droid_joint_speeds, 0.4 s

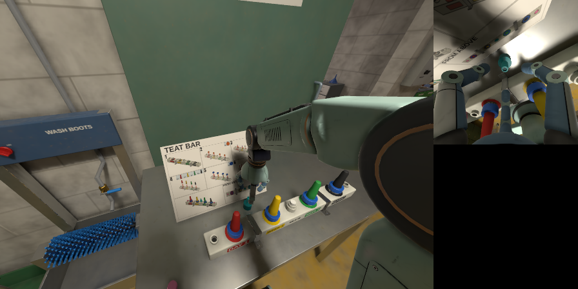R joints 12 -2 115 2 56 139, 363 -75 102, -1 -1 -100, -88 -47 1, 63, tips 0 -39 146, 35 19 146, -34 20 146. Torso joints 127. Base. Camera 71 179 574, 77 -29 -56, -36 -93 0

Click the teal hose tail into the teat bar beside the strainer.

[-0.02, 0.03, 0.04, 0.00, -0.06, 0.02, 0.56, 0.000, 0.000, 0.000, 0.000, 0.000, 0.000, 0.000, 0.000, 0.000, 0.000, 0.000, 0.000, 0.000]
